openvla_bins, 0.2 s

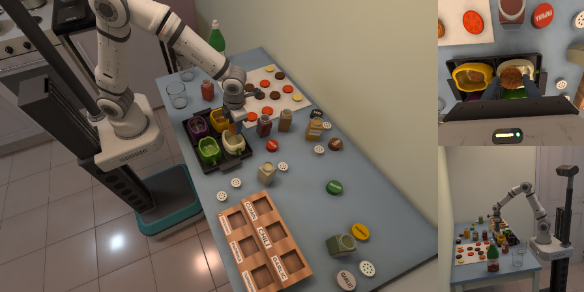R 63 -79 860, 7 56 83, 40 74 -54, 52. Base. Camera 787, -7 -56 -83

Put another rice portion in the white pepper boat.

124 140 127 128 128 128 117 128 128 128
